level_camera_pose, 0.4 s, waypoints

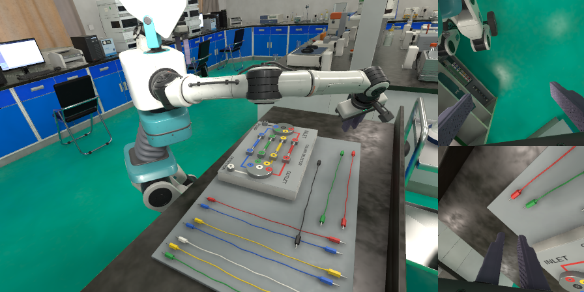R 438 425 760, 19 81 55, -96 28 -8, 21. L -208 252 1318, 0 100 0, -41 0 91, 128. Base. Camera 558, -4 52 85, 100 8 0
R610606440519581555404528492021 L448563580500600500459500591128 B500500500

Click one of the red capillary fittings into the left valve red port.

R617612437527582551411501545021
